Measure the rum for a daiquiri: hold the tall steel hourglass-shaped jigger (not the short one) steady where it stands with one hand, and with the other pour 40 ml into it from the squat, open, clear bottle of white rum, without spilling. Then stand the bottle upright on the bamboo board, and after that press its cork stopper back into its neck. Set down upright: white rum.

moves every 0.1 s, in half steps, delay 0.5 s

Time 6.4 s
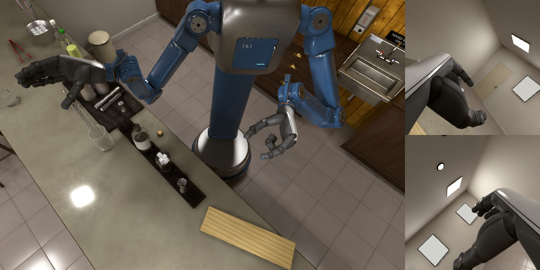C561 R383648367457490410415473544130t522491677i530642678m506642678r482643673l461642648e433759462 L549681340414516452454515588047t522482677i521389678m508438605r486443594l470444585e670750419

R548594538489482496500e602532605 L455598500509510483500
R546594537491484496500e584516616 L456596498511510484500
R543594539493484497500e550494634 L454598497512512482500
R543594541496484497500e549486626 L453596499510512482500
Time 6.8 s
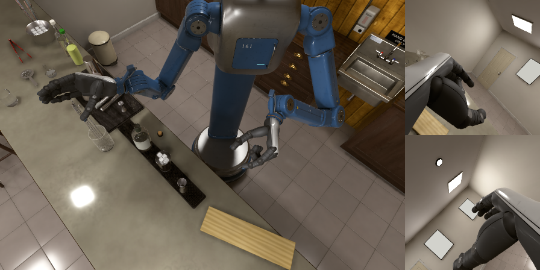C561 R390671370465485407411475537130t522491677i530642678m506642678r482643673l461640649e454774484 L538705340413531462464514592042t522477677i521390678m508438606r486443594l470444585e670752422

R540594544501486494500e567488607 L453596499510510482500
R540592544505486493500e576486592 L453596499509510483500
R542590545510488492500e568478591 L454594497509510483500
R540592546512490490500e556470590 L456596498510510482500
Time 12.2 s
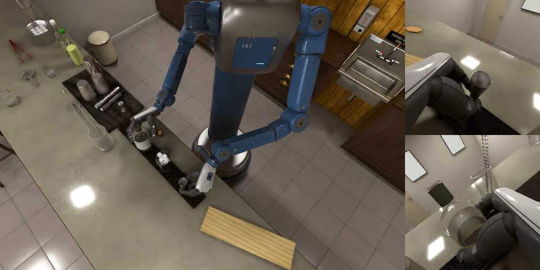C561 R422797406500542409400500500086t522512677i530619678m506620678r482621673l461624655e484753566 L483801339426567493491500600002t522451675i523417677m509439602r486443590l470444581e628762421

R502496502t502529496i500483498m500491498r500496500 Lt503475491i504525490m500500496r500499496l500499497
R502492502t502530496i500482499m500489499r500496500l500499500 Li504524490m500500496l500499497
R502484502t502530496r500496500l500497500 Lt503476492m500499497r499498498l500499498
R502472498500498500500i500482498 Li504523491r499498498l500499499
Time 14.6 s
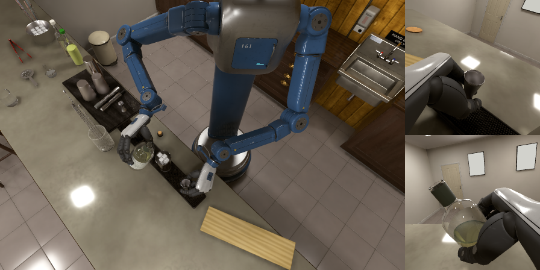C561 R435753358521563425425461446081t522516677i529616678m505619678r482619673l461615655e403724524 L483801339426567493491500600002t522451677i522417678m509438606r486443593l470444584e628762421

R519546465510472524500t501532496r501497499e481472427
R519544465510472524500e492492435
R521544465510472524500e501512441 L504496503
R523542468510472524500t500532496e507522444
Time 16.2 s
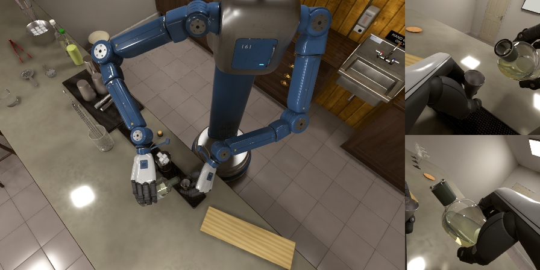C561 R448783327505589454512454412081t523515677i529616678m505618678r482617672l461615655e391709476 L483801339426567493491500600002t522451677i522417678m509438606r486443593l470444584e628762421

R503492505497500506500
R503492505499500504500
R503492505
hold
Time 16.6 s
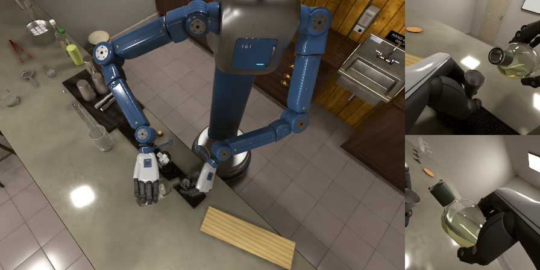C561 R447782327495586450518452414081t523514677i530616678m506618678r482618672l461615655e391711476 L483801339426567493491500600002t522451677i522417678m509438606r486443593l470444584e628762421

hold
Rt498532495m501492498
hold
hold
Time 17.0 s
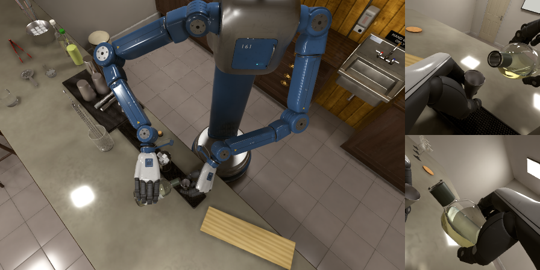C561 R447781327491585448520451415081t522514677i530615678m506618678r482617672l461615655e392712476 L483801339426567493491500600002t522451677i522417678m509438606r486443593l470444584e628762421

R503490507
hold
hold
hold
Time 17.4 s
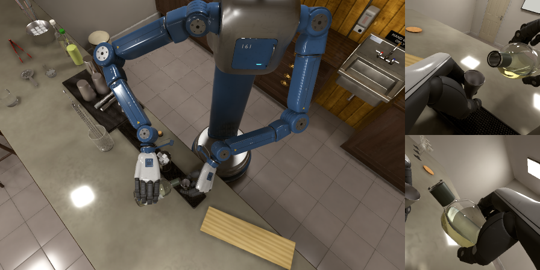C561 R447781327491585448521451415081t522514677i530615678m506618678r482618672l461615655e392712476 L483801339426567493491500600002t522451677i522417678m509438606r486443593l470444584e628762421

Lt500503500i500497500
Lt500507500i499493500
Lt500508500i499491500
hold
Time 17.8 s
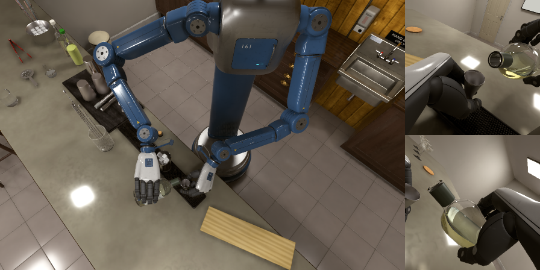C561 R447781327491585448521451415081t521514677i530615678m506618678r482618672l461615655e392712476 L483801339426567493491500600002t522451677i522417678m509438606r486443593l470444584e628762421

hold
hold
L506496503
L511496504e504494491
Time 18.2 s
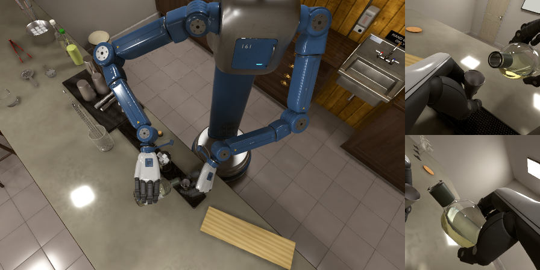C561 R447781327491585449521451415081t521514677i530615678m506618678r482618672l461615655e392712476 L483801339426567493491500600009t521455677i522413678m509438606r486443593l470444584e628762421

Rt500532496i499484498 L520498504
L524498505
L524498505
L518496503
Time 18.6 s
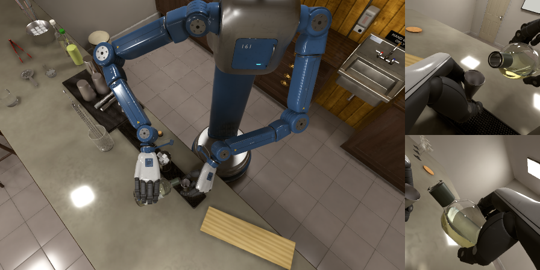C561 R447781327491585449521451415081t521514677i530615678m506618678r482618672l461615655e392712476 L483801339426567493491500600015t521459677i522408678m509438606r486443593l470444584e629762421

L511496504i500499500m499500500
hold
hold
Lt500499500i500499500
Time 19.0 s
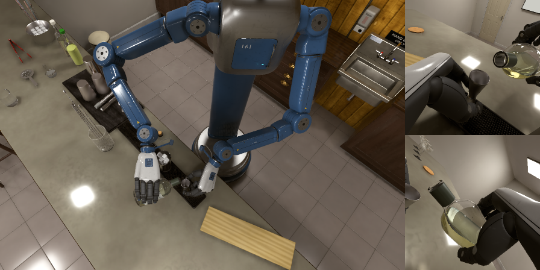C561 R447781327491585449521451415081t522514677i530615678m506618678r482618672l461615655e392712476 L487801339426567493491501600015t521459677i522408678m509438606r486443593l470444584e632762421

Lt500495500i501503500
Lm499500499
Lt500495500
Li501503500
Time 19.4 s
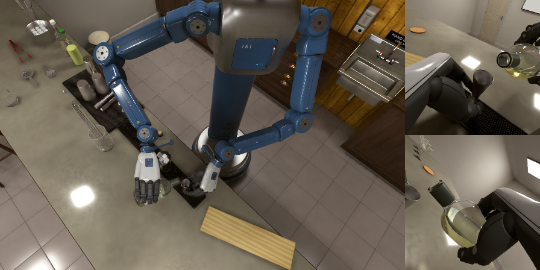C561 R447781327491585449521451415081t522514677i530615678m506618678r482618672l461615655e392712476 L488801339426567493491500600015t521459677i522408678m508438606r486443593l470444584e633762421

hold
hold
Lt500496499i500503499
Lt501487497i501511497m500500496r500500497l501499497
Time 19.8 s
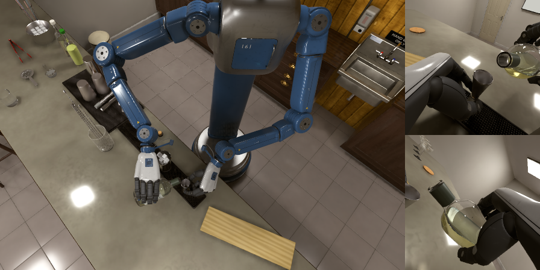C561 R447781327491585449521451415081t522514677i530615678m506618678r482618672l461615655e392712476 L488801339426567493491500600010t522455677i523410678m508438606r486443593l470444584e633762421

Lt502481494i502517494r500500496l501499496
Lm501500495r500500496
L500498502t501484495i501515495m501500496r500500496l501499496
L493498503t501486495m501500496r500500496
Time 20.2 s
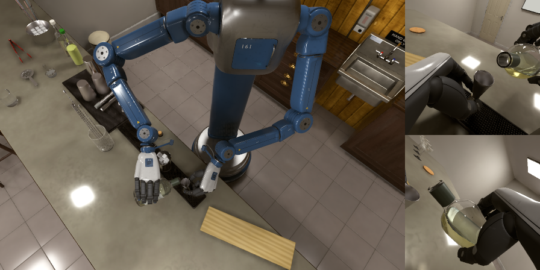C561 R447781327491585449521451415081t522514677i530615678m506618678r482618672l461615655e392712476 L488801339426567493491500600007t522453677i524412678m507438605r486443593l470444584e633762421

L487496502m500500496r500499496l500499497
L485498503i500514496m501500496r500499496l500499497
L487500502t502486496m501500496r500499496l500499497
L491500502m501500496r500499496l500499497
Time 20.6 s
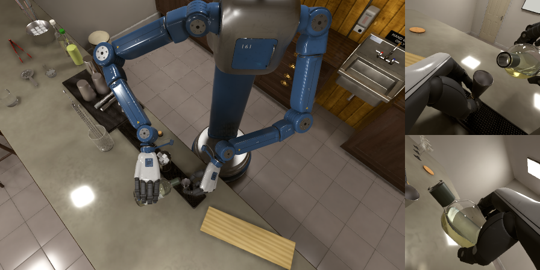C561 R447781327491585449521451415081t522514677i530615678m506618678r482618672l461615655e392712476 L488801339426567493491500600002t522449676i525414677m508438600r486443589l470443580e633762421

L495504503m500500496r499499497l500499497
Lt501488497i501512496m500499496r499499497
Rt501532495m499492498r501497500 L502504502t501490497i501511496r499498498
L504504503t500491497i501510497m500499498l500500499
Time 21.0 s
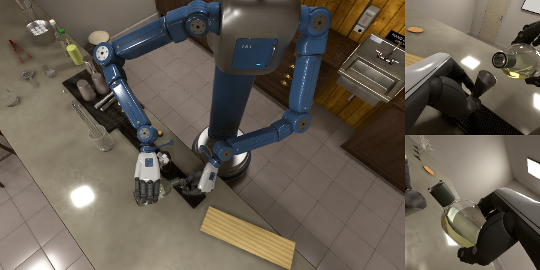C561 R447781327491585449521451415081t522514677i530615678m506618678r482618672l461615655e392712476 L485801339426567493491500600003t521450675i524414677m509437595r486442584l470442576e631762421

Li501509497r500498499
Lt500489497i502511497
Lt500486496i502514496
L506502503i502515496
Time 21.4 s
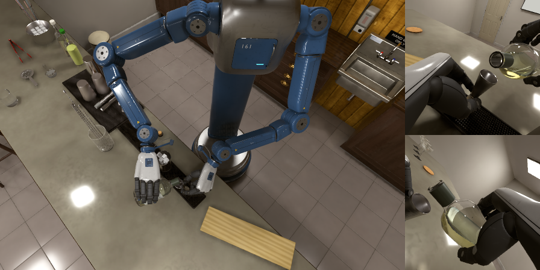C561 R447781327491585448521451415081t522514677i530615678m506618678r482618672l461615655e392712476 L484801339426567493491501600003t522450676i522414677m509437590r486441580l469441573e629762421

L509502504
L515502505t499488496i502513496e505494493
L515502505t499490497i502511496
L515502505t499492498i502509497
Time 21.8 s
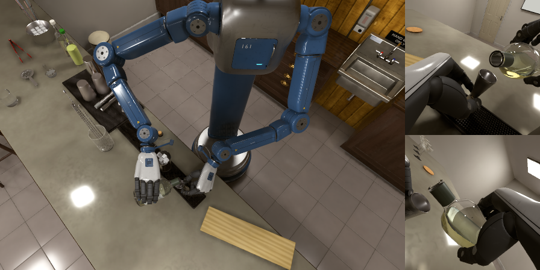C561 R447781327491585448521451415081t522514676i529615678m506618678r483618672l461615655e392712476 L484801339426567493491501600003t522450676i523414677m509436589r486439579l469441572e629762421

L511502504t499492498i501508498
Lt499490497i501510497
hold
Lt499491497i501509497
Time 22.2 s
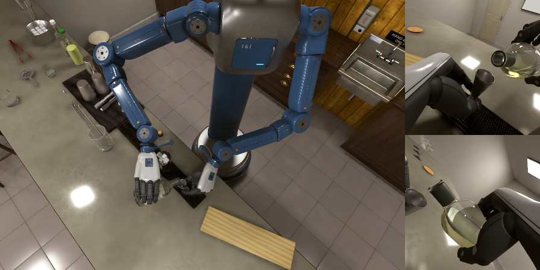C561 R447781327491585448521451415081t522514676i529615678m506618678r483618672l461615655e392712476 L485802339426567493491501600003t522450676i523414677m509436589r486439579l469441572e630762421

hold
hold
R505492505 Lt499489497i501511497
R509494504 Lt500487496i502513496
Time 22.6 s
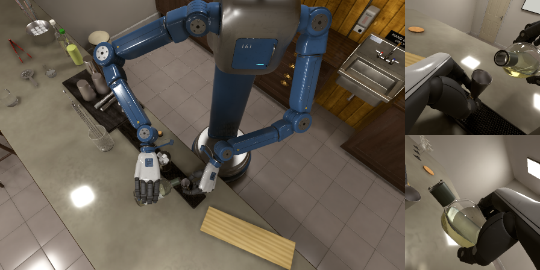C561 R447781327491585448521451415081t522514676i529615678m506618678r483618672l461615655e392712476 L486802339426567493491500600003t521450676i523415677m509436589r486439579l469441572e632762421

R513496505
R516496503 L504500503
R518496503 Lt500488497
R520496504
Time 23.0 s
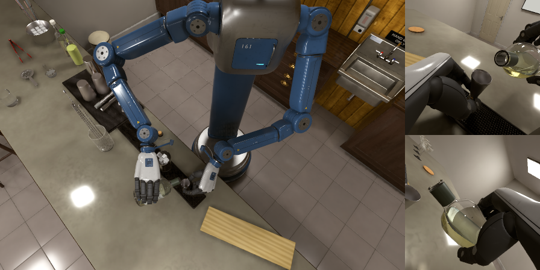C561 R447781327491585449521451415081t522514676i529615678m506618678r483618672l461615655e392712476 L486802339426567493491500600004t521450676i523415677m509436589r486439579l469441572e632762421

R518496503
R511494504t499532496m501492498r500497500 Lt499490497i501511497
R507492503 Lt499491497i501510497
Lt499492497i501509497
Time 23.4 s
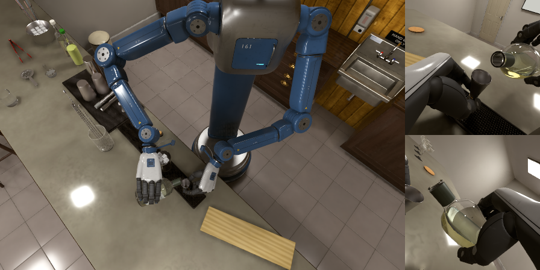C561 R450782327491585449521451415081t522514676i529615678m506618678r483618672l461615655e393714476 L486802339426567493491500600003t521450676i523414677m509436589r486439579l469441572e632762421

R503492505 Lt499493498i501508498
Li501509497
Lt500489497i502512496
R504490503499500504500
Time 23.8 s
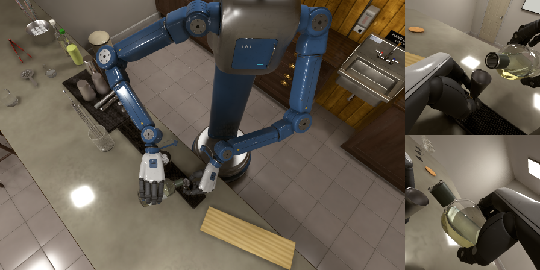C561 R452783327491585449521451415081t522514677i530615678m506618678r483618672l461615655e394716475 L486802339426567493491500600003t521450676i523414677m509436589r486439579l469441572e632762421

R504490503497500506500
R505488505497500507500 Lt500488497
R505488507496500509500
R503486505496500509500
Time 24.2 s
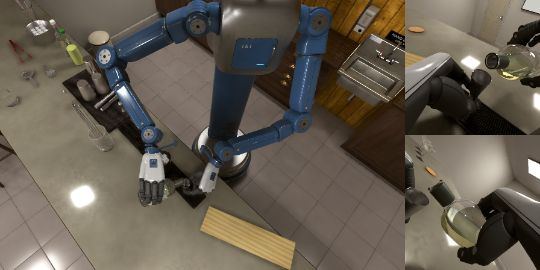C561 R452783327491585448521451415081t522514677i530615678m506618678r483618672l461615655e394716475 L486802339426567493491500600004t520450676i523415677m509436589r486439579l469441572e632762421

R503488505498500510500
R503488505498500510500 Lt500490497i501510497
R505488505498500510500 Lt500491497
R504486503497500506500 Lt499491497i500509497
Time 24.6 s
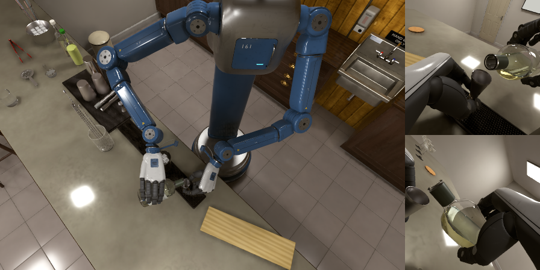C561 R452782327487584447523450416081t522514677i530615678m506618678r483618672l461615655e394717475 L486802339426567493491500600003t521450676i523415677m509436589r486439579l469441572e632762421

R504486503497500504500 Lt499492498i501509498
R503488505499500504500 Lt499491497i501510497
R505490505499500504500
R503490505
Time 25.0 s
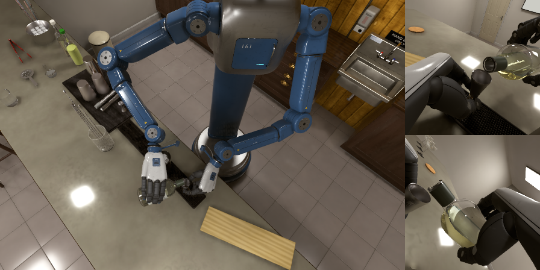C561 R451781327481582445526450417081t522514677i530615678m506618678r483618672l461615655e395718475 L486802339426567493491500600003t521450676i523415677m509436589r486439579l469441572e632762421

R503488505500500502500
R503488505500500502500 Lt500490497i502511497
R503490505500500502500 Lt500489497
Li502512497
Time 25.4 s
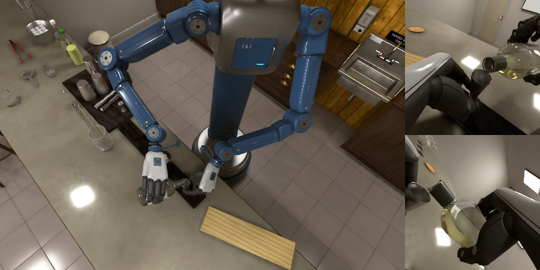C561 R451780326479580444528450418081t522514677i530615678m506618678r483618672l461615655e395718475 L486802339426567493491500600003t520450676i523414677m509436589r486439579l469441572e632762421

hold
Lt500490497i501511496
Lt500492498i501509497
Lt499493498i500507497
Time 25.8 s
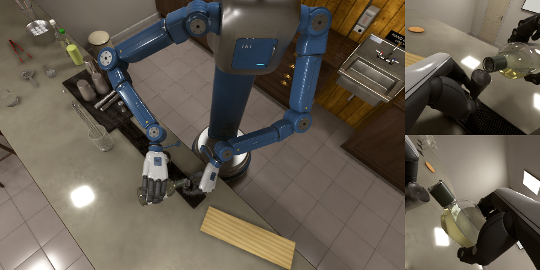C561 R451780326478580444528450418081t522514677i530615678m506618678r483618672l461615655e395718475 L486802339426567493491500600003t520450676i523415677m509436589r486439579l469441572e632762421

Li501507498
Lt500491498i501509498
R505490505500500502500 Lt500489497i502512497
Lt500488497i502514496
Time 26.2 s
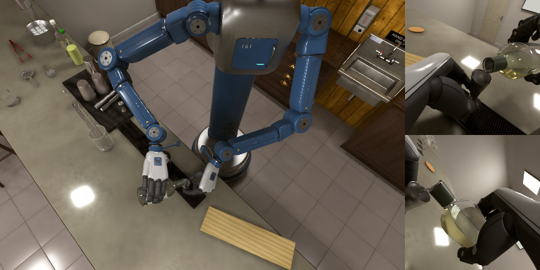C561 R451780326478580444528450418081t522514677i530615678m506618678r483618672l461615655e395718475 L486802339426567493491500600003t520450676i523415677m509436589r486439579l469441572e632762421

Lt500490497i502512496
R503490505 Lt500492498i501510497
Re500496492 Lt499494498i500508498
Li500506498
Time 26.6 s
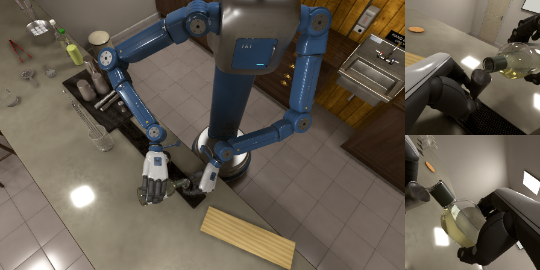C561 R451780326478580444528450418081t522514677i530615678m506618678r483618672l461615655e395718475 L486802339426567493491500600003t520450676i523414678m509436589r486439579l469441572e632762421

Lt499495499
R503494505 Lt500496499i501505499m500500501l501500501
Lt500495499i501506499r500500501
Lt500494498i501507498
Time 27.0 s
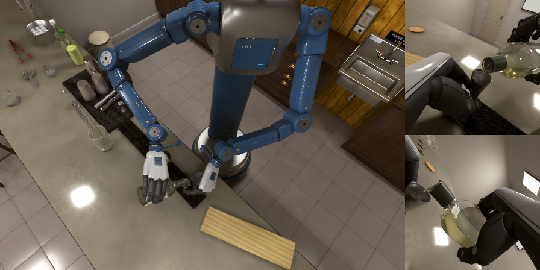C561 R452779327477580444529450418081t522514677i530615678m506618678r483618672l461615655e395718475 L486802339426567493491500600003t520450676i523415677m509436589r486439579l469441572e632762421

R503492505500500502500 Lt500495499i501506499
Lt500497499i500504499
R503490505498500502500 Lm500500502r500500501l501501501
Lt501498499i500502499m500501503r500501502l501501502
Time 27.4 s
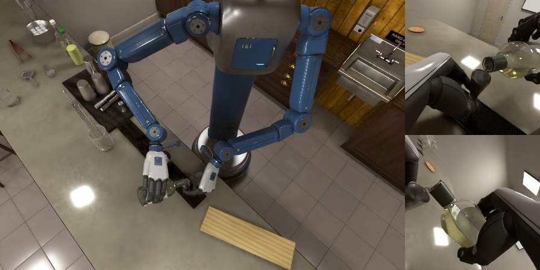C561 R452779326477580444529450418081t522514677i530615678m506618678r483618672l461615655e395717475 L486802339426567493491500600004t520450676i523414678m510436589r486439580l469441573e632762421

Lm500501505r500501503l501501503
Lm499501505r500501504l501501503
Lt500495499i500506498
Lt500490498i501510497m500499500r499500500l501500500
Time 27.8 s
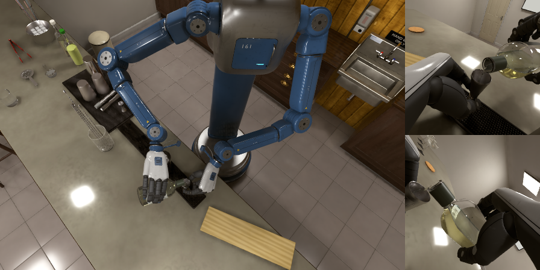C561 R451779326477579443529450418081t522514677i530615678m506618678r483618672l461615655e395718475 L486802339426567493491500600004t520451676i523414678m510436590r486439581l469441573e632762421

Lt501487497i502513496m500499497r499499497l500499498
Lt500487496i502514496m500499496l500499497
Lt500489497i502512497m500499496r500499496l500499497
R503490505500500502500 Lt500491497i501510497r500499497
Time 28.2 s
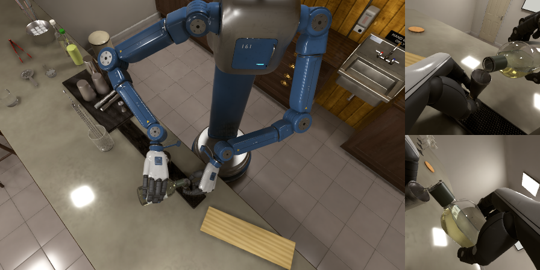C561 R451779327477579443529450418081t522514677i530615678m506618678r483618672l461615655e395718475 L486802339426567493491500600004t521451676i523414678m509438595r486441584l470442576e632762421

Lt500493498i501508498m500500498
Lt500495499i501506498
Lt499497499i500504499
Lt499498499i500503499m500500501r500500501l501500501
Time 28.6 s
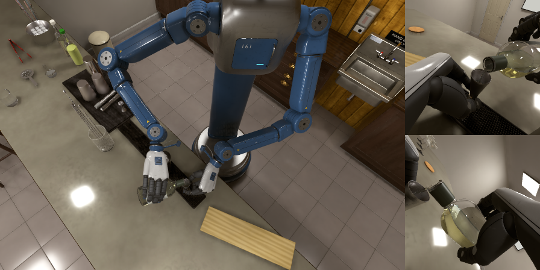C561 R451779326477579443529450418081t522514677i530615678m506618678r483618672l461615655e395718475 L487802339426567493491500600002t521449676i523415677m509437592r485440582l469442574e632762421

Li500502499m500501503r500501502l501501502
Lm500501505r500501503l501501503
Lt500495499i500505499
Lt500492498i501510497m500500501
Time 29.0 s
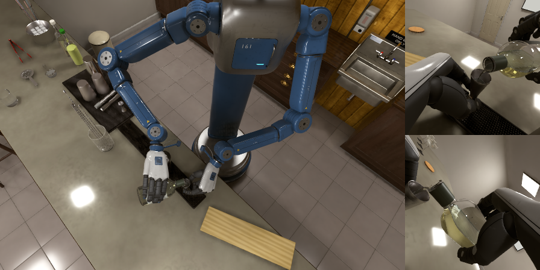C561 R451779326476579443529450419081t522514677i530615678m506618678r483618672l461615655e395718475 L487802339426567493491500600003t521450676i523414678m509436590r486439580l469441573e632762421

Lt501488497i502514496m500499498r500499498l500499499
Lt501489497i502512496m500499497r500499497l500499498
Lt501490497i502511497m500499497l500499497
Lt500491498i501509498m500499497r499499498
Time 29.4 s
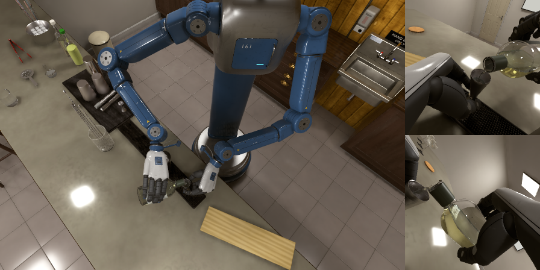C561 R451779326476579443529450419081t522514677i530615678m506618678r483618672l461615655e395718475 L487802339426567493491500600004t520450676i523413677m509438593r486440583l469442575e632762421

Lt500492498
Lt500493498i501508498r500499499
Lt500494498i501507498
Lt500496499i501505498r500500499
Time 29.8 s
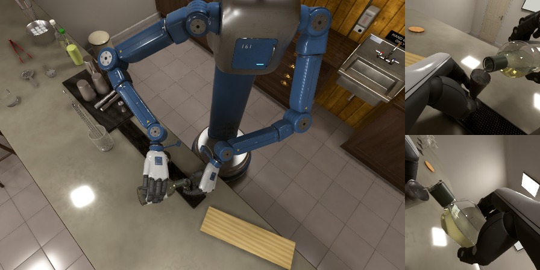C561 R451779326476579443529450419081t522514677i530615678m506618678r483618672l461615655e395718475 L487802339426567493491500600003t520449676i523415677m509437591r486439581l469441574e632762421

Lt500498500i500503499m500501501r500501500l501500501
Lt500499500i500501500m500501503r500501502l501501502
Lm500501505r500502504l501501503
Li500501500m500501505r500501504l501501504
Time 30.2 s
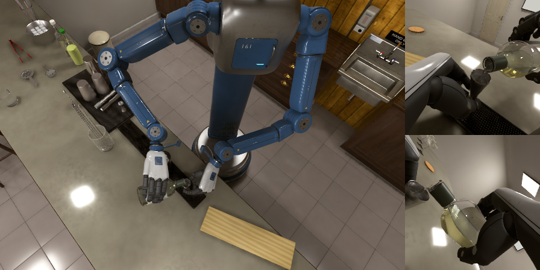C561 R451779326476579443529450419081t522514677i530615678m506618678r483618672l461615655e395718475 L487802339426567493491500600003t520450676i523415678m509436589r486439580l469441573e632762421

Lt500499500m500501505r500501504l501501504
Li499500500m499501505r500501504l501501504
R503496505500500498500 Lt501500500m499500505r500501504l501501503
R504500503503500494500 Lr500501503l501501503
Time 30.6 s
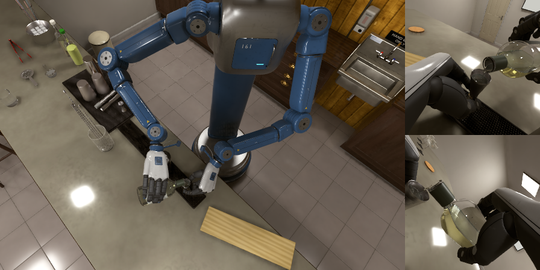C561 R451779326476579443529450419081t522514677i530615678m506618678r483618672l461615655e395718475 L487802339426567493491500600004t520451676i523413678m509437592r486440582l469442574e632762421

R502502502503500493500 Lm500500503r500501503
R502498502501500494500 Lm500500503l500500502
R503496507501500496500 Lt500499500r500500502
Lm500500502l500500501
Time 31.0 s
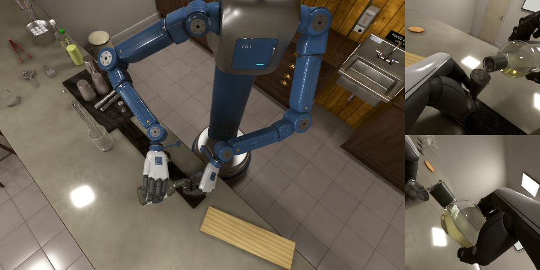C561 R451779326476579443529450418081t522514677i530615678m506618678r483618672l461615655e395718475 L487802339426567493491500600004t520451677i522413678m509438598r486442588l470443579e632762421

R503492505
Lm500500501r500500501l501501501
hold
hold
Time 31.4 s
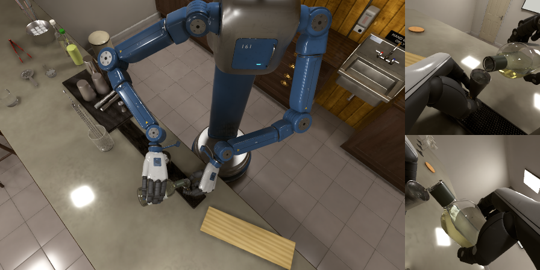C561 R451781326480581445527450418081t522514677i530615678m506618678r483618672l461615655e395718475 L486802339426567493491500600004t521451677i522413678m509438602r486443590l470444582e632762421

Lm500500501
R503494505500500498500
R501500504504500491500
R501506504505500483500
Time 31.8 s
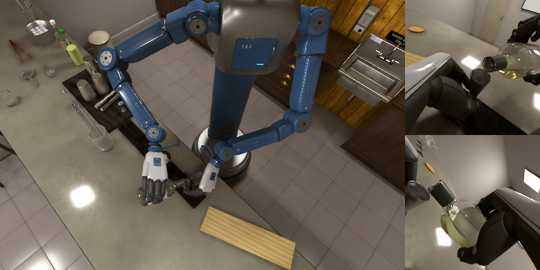C561 R451781326480581445527450418081t522514677i530615678m506618678r483618672l461615655e395718475 L487802339426567493491500600004t521451677i522413678m509439603r486442592l470444583e632762421

R501506504507500477500
R503506505509500475500
R503504505509500475500
R505502505506500481500
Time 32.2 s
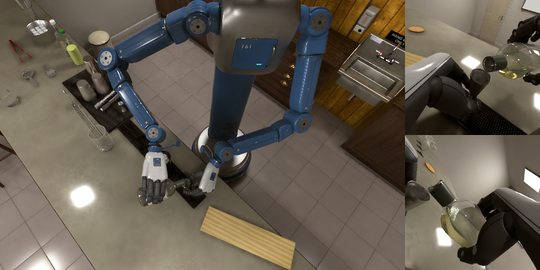C561 R452781326481581445526450417081t522514677i530615678m506618678r483618672l461615655e395718475 L487802339426567493491500600004t521451677i522413678m509439604r486442592l470445583e632762421

R505496505502500490500
hold
hold
hold
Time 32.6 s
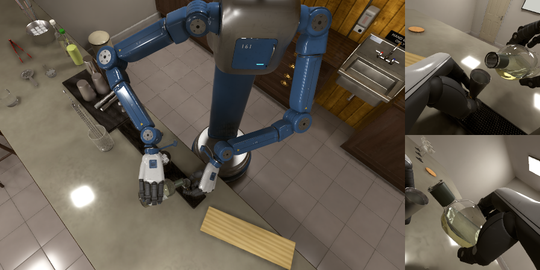C561 R452784327495587450518452414081t522514677i530615678m506618678r483618672l461615655e394716475 L486802339426567493491500600004t521451677i522413678m509439604r486442592l470445583e632762421

hold
hold
hold
hold
